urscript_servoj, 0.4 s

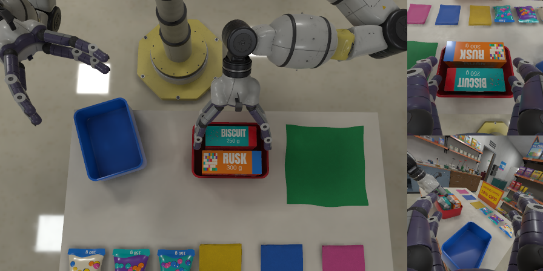R joints 20 16 -3 139 -115 71 -119, 611 -102 375, 53 84 -7, 82 -49 30, 202, tips 29 -117 235, 29 116 235, -29 116 235, -29 -116 235. L joints 60 59 -67 142 -147 95 -8, 639 365 144, 70 11 -70, 16 -99 0, 202, tips 29 116 234, 29 -117 234, -29 -116 234, -29 116 234. Torso joints 571. Camera 820 303 1129, -18 -3 -98, -17 99 0
servoj([0.3495, 0.2735, -0.0502, 2.4254, -2.0071, 1.2307, -2.0801]) # right
rq_move(0) # right
set_thumb([0.029, -0.117, 0.235]) # right
set_index([0.029, 0.116, 0.235]) # right
set_middle([-0.029, 0.116, 0.235]) # right
set_ring([-0.029, -0.116, 0.235]) # right
servoj([1.0544, 1.0377, -1.1627, 2.4850, -2.5576, 1.6654, -0.1463]) # left
rq_move(0) # left
set_thumb([0.029, 0.116, 0.234]) # left
set_index([0.029, -0.117, 0.234]) # left
set_middle([-0.029, -0.116, 0.234]) # left
set_ring([-0.029, 0.116, 0.234]) # left
set_torso([0.571])

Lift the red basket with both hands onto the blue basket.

servoj([1.1108, 1.0802, -1.0988, 2.4843, -2.4157, 1.6285, -0.2428]) # left
set_thumb([0.029, 0.117, 0.234]) # left
set_index([0.029, -0.117, 0.235]) # left
set_middle([-0.029, -0.116, 0.235]) # left
set_ring([-0.029, 0.117, 0.234]) # left
